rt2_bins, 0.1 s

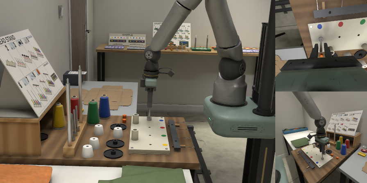R 396 27 897, 2 0 -100, 2 100 0, 20. Camera 442 1478 1353, 1 -96 -27, -100 -1 2

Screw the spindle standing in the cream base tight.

0 128 128 124 128 119 154 184
